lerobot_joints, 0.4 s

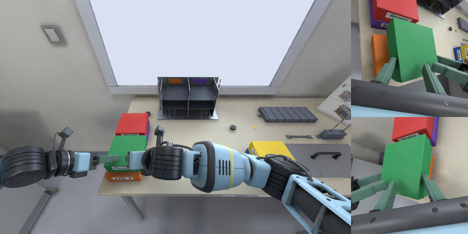R joints 72 10 -78 113 26 -71 83, 412 136 145, 46 57 -68, 34 -82 -46, 57. L joints 83 80 -90 133 58 -29 53, 409 232 146, 49 -55 -68, -31 -83 45, 57. Torso joints 469. Base. Head 0 44. Camera 153 1 592, 72 0 -69, 0 -100 0
{"right_j1.pos": 72.1, "right_j2.pos": 10.4, "right_j3.pos": -78.4, "right_j4.pos": 112.7, "right_j5.pos": 26.2, "right_j6.pos": -71.0, "right_j7.pos": 82.6, "right_grip.pos": 51, "left_j1.pos": 83.2, "left_j2.pos": 80.0, "left_j3.pos": -89.5, "left_j4.pos": 133.5, "left_j5.pos": 58.4, "left_j6.pos": -29.1, "left_j7.pos": 53.3, "left_grip.pos": 52, "t1.pos": 469.3, "forward.pos": 0.0, "left.pos": 0.0, "turn_left.pos": 0.0, "pan.pos": -0.1, "tilt.pos": 44.0}

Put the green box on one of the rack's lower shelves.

{"right_j1.pos": 75.2, "right_j2.pos": 22.9, "right_j3.pos": -73.1, "right_j4.pos": 121.7, "right_j5.pos": 35.2, "right_j6.pos": -68.5, "right_j7.pos": 78.6, "right_grip.pos": 50, "left_j1.pos": 88.7, "left_j2.pos": 65.4, "left_j3.pos": -86.8, "left_j4.pos": 134.5, "left_j5.pos": 51.9, "left_j6.pos": -40.0, "left_j7.pos": 68.5, "left_grip.pos": 50, "t1.pos": 469.8, "forward.pos": 0.0, "left.pos": -0.1, "turn_left.pos": 0.0, "pan.pos": -0.2, "tilt.pos": 44.0}
